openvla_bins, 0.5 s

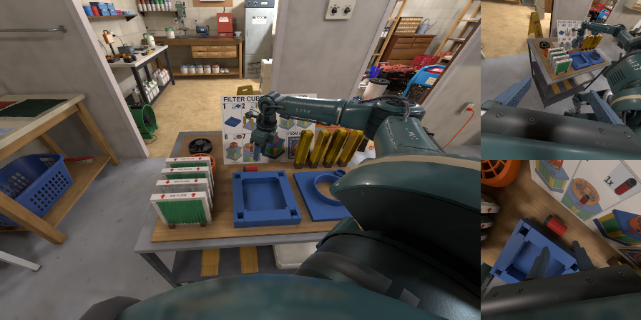R 76 -23 671, -8 74 67, 58 -51 64, 44. L -432 106 6, 44 -9 89, 86 33 -39, 110. Base. Head -36 41. Camera 548, 0 -75 -66

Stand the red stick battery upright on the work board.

113 128 131 105 116 63 102 128 128 128 128 128 128 255 128 128 128 128 128
